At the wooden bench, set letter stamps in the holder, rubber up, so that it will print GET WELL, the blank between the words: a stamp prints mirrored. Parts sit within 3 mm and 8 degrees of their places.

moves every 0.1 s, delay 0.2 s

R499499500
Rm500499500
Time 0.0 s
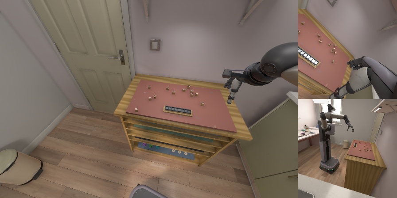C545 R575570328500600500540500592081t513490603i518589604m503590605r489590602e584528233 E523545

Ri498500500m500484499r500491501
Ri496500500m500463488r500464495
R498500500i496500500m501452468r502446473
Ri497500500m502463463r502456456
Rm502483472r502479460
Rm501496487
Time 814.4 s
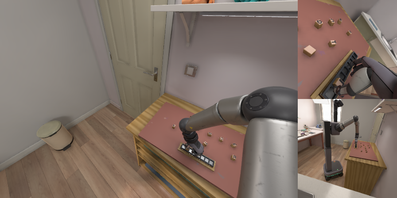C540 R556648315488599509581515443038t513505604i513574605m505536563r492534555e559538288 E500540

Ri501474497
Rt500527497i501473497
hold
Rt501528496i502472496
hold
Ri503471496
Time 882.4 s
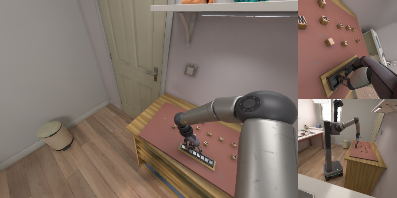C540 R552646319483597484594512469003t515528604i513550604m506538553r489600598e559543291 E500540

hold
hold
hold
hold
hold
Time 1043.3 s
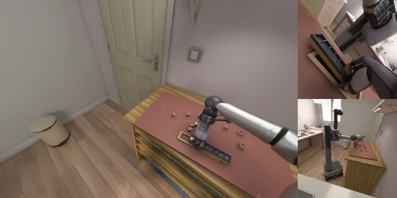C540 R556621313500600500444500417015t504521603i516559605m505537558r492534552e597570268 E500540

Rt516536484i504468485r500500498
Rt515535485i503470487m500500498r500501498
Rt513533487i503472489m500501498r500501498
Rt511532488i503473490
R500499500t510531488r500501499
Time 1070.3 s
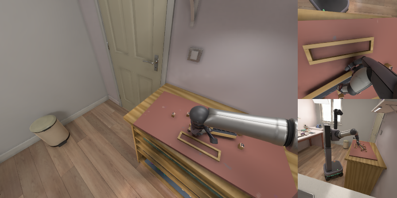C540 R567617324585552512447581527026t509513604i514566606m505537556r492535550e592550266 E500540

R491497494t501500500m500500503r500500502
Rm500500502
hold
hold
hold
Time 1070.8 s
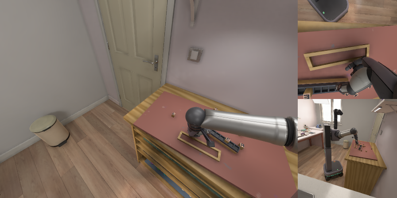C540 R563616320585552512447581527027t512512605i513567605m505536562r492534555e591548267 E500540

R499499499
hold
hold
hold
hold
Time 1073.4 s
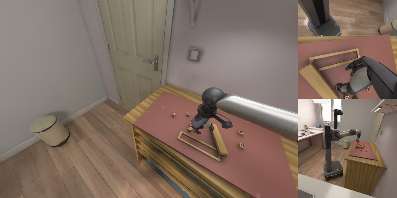C540 R562608320564577497424564511027t512512605i513567606m505536562r492534555e594551262 E500540

hold
R500493500495500506500t500496500i499504500
R501487501491500512500
R501485501489500514500i500503500e501506503
R501488501491500512500
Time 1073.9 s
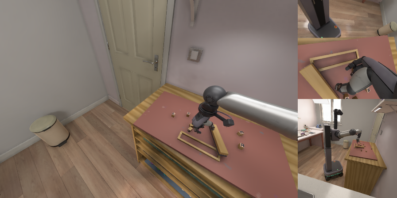C540 R563606320561579494421561509030t512510605i513569606m505536562r492534555e594551262 E500540

R501493498495500509500
R502497496499501507500
R505499492502501506500
R507501489504502507500
R509502487505502509500
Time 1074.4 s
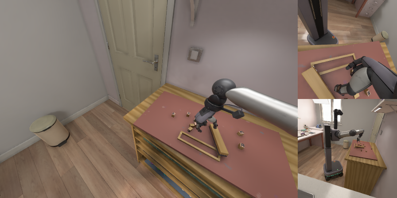C540 R563603320548587487413549504033t512508605i513570606m505536562r492534555e595553262 E500540

R509503485506503510500
R511503483506503511500
R512503481507503512500
R512504480508503512500
R512504480508504513500
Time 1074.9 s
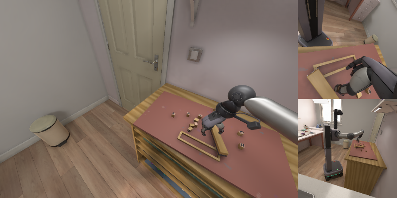C540 R567604314535593493407536511033t512508605i513570606m505536562r492534555e602562252 E500540

R512504480508504512500
R512504481508504512500
R511504482508503511500
R511504483508503511500e494541474
R509504484507503509500e493533475
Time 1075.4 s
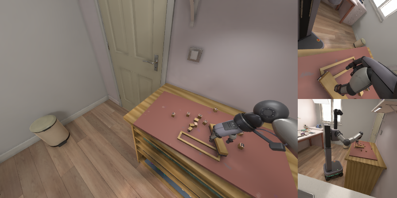C540 R572606306517598503403516519033t512508605i513570606m505536562r492534555e606582238 E500540

R508504486506503508500e493525477
R506503489505502506500
R505502493503501504500
R502505496502500502500
R500509499501500501500
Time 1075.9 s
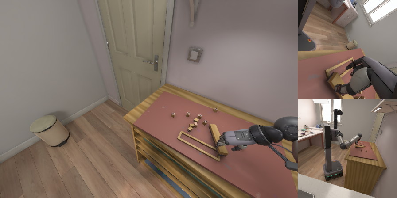C540 R575608300505599513403502524033t512508605i513570606m505536562r492534555e603597228 E500540

R499514500
R499517500
R499518500
R499516500
R500512500
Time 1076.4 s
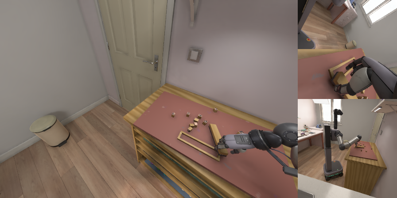C540 R576613300504599514403500524033t512508605i513570606m505536562r492534555e602600225 E500540

R500507500
R499504500
hold
hold
hold
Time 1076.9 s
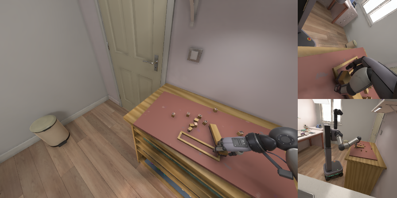C540 R576618300504599514403500524033t512508605i513570606m505536562r492534555e601601223 E500540

R500501501t501505500i500496500
R501502502t501512500i500489500
R502503502t500512500i500489500
Rt500502500i500498500
R500501501t500507499i500493499m500500499
Rt501513497i501488497m500500497r500500498
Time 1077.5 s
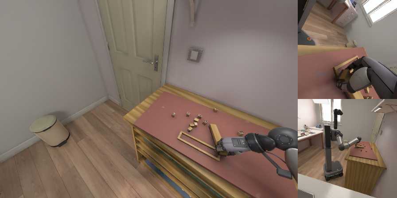C540 R576619300504599514403500524019t513517605i513561606m505536562r492534555e601601223 E500540

Rt503517496i502482496
Rt502514496i502486496m500500497r500500498
Rt500495502i499505502m500500503r500500502
Rt499491503i498510503m500500502
hold
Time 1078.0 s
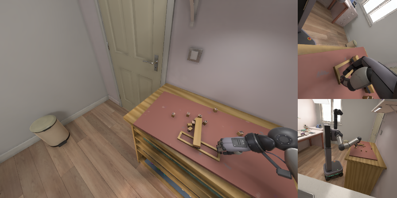C540 R577619300504599514403500524000t514532601i515546602m505536559r492534553e601601223 E500540

Rm500500501
hold
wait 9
R499496500t500493500i500507500
R499491500t500485500i500515500
R496485502
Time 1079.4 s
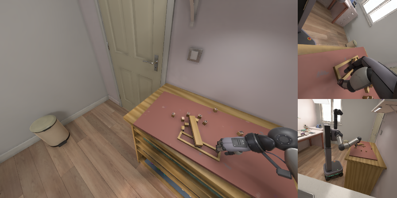C540 R577619300504599514403500524012t513522604i513557605m505536562r492534555e601601223 E500540

R491482504500498500500
R483482508500497500500
R475485512501495500500
R468491515502494500500
R465497517502494500500
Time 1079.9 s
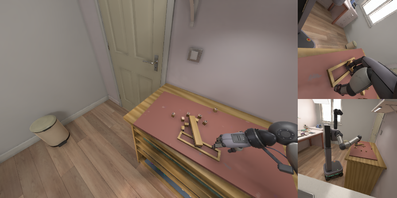C540 R573613302503599514402500522033t513508604i513571605m505536562r492534555e602598226 E500540

R464501517502494500500
R466503516501494500500
R471503513501495500500
R478504510501496500500
R487506506
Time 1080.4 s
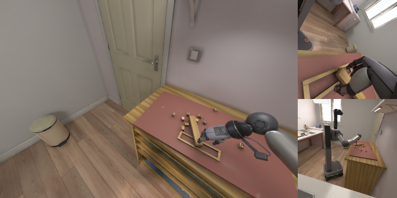C540 R559612309502599516401500513034t513507604i513571605m505536562r492534555e605588234 E500540

R493509503
R497512501
R499514500
R499513500
R499510500
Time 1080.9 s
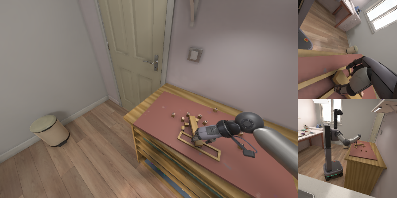C540 R555616311502599517401500510034t513507604i513571605m505536562r492534555e606584237 E500540

R499506500
hold
hold
hold
R499502501t500505500i500495500
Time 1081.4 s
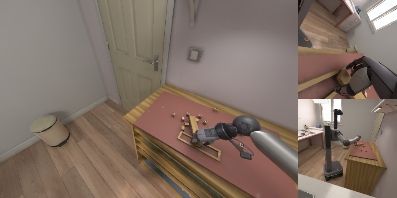C540 R555619311502598517401500510034t513507604i513571605m505536562r492534555e605584237 E500540

R500505501t500506500
R500506501i500495500
R500505501t500504500i500496500
R500503501t500501500i500498500
R499502501t500504500i500495500
R499501501t499500500i500501500
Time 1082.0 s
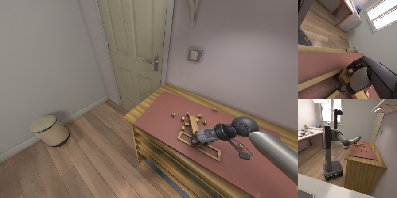C540 R555621312502598517401500510025t513513604i513565605m505536562r492534555e605584237 E500540

Ri500501500
Rt500499500
Rt500499500
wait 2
Rt500505500i500495500
hold
Rt500505500i500495500
Rt500504500i500495500
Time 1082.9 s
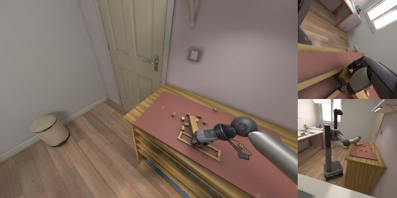C540 R555622312502598517401500510023t512514604i513564605m505536562r492534555e605584237 E500540

Rt500499500i500499500
Rt500506499i500494499r500500499
Rt501512497i501489497m500500498r500500497
Rt502516496i502485496m500500497
hold
Rt501515496i502485496m500500497r500500498
Rm500500497r500500498
Rr500500498
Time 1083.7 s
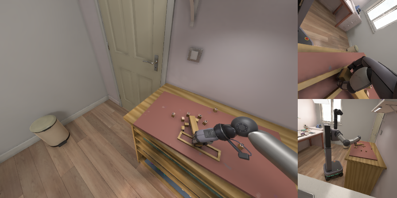C540 R555622312502598517401500510015t513520604i513559605m505536559r492534553e605584237 E500540

Rm500500497r500500498
hold
Rm500500498r500501498
R499498500
R499497500m500501498r500501498
R499495501
R499493501
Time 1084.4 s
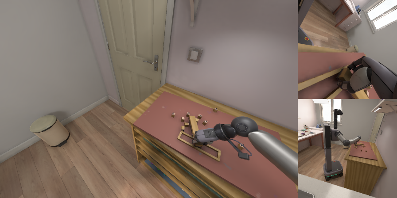C540 R555621312502598517401500510015t513520604i513559605m505536554r492535549e605584237 E500540

R499489502
R499487503r500501499
R500485505
R500483506
R500481507
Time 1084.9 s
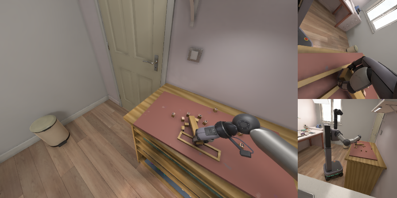C540 R555618313502599517401500510016t513520604i513559605m505537553r492536547e606583238 E500540

R500479509
R500477510
R500475511
R500477512
R500480511
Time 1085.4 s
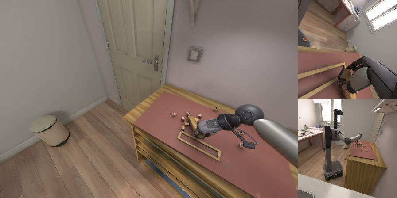C540 R556610316502599517401500510016t513520604i513559605m505537553r492536547e605578241 E500540

R499485509
R499488507
hold
hold
hold
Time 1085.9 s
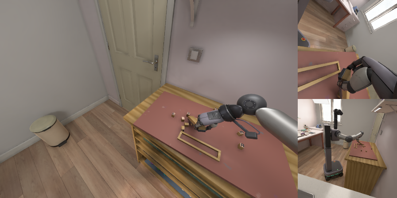C540 R556603320502599517401500510016t513520604i513559605m505537553r492536547e605571245 E500540

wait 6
R499497500
R500494501499500500500
R501490502
R501486503498500500500
R501483503497500500500
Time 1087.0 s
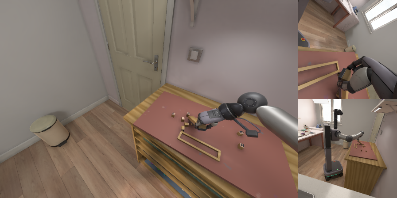C540 R556601321502599516401500510016t513520604i513559605m505537553r492536547e604570246 E500540

R502481504496500500500
R502479505495500500500
R503478505495500500500
R502477505495500500500
R502477504495500500500
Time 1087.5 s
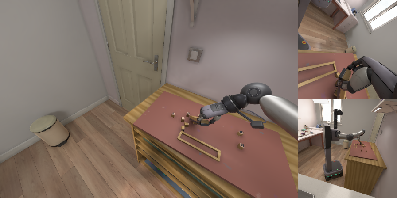C540 R557594322501599511401500510016t513520604i513559605m505537553r492536547e603565249 E500540

R502478504495500500500
R502479504496500501500
R502481504496500501500
R502483503
R501487503497500500500
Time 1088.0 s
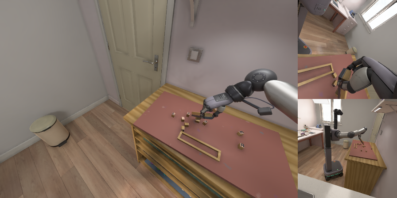C540 R559585324501600504401500510016t513520604i513559605m505537553r492536547e600558253 E500540

R500490502
R500494501
hold
hold
hold
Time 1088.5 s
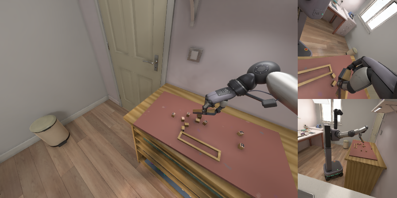C540 R560581325500600500401500510016t513520604i513559605m505537553r492536547e598555256 E500540

hold
hold
hold
hold
hold
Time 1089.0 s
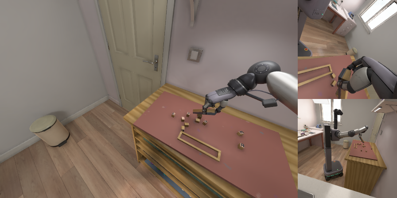C540 R560581325500600500401500510016t513520604i513559605m505537553r492536547e598555256 E500540

R501497499498501500500
R503495499496503500500
R506493499493506501500
R509493498490509501500
R512493498488511502500
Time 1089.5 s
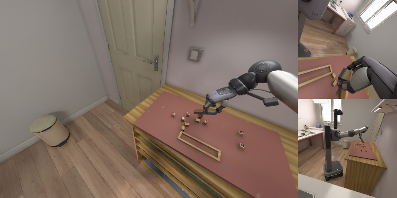C540 R561580325500600497401500512016t513520604i513559605m505537553r492536547e598554256 E500540

R514494498486513503500
R516495498484515504500
R517496497483516505500
R518497497482516506500
R519498497482516507500
